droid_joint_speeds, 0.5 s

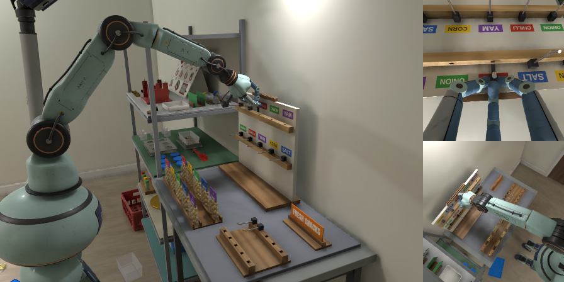R joints -2 28 82 7 15 -64, 746 30 376, 76 6 -65, 30 85 43, 11, tips 0 -15 147, 13 9 147, 8 -5 130. Torso joints 312. Base. Camera 102 -1073 636, 35 88 -31, 92 -38 -4

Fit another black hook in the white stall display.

[0.00, 0.02, -0.02, -0.05, 0.00, 0.04, 1.00, 0.000, 0.000, 0.000, 0.000, 0.000, 0.000, 0.000, 0.000, 0.000, 0.000, 0.000, 0.000, 0.000]
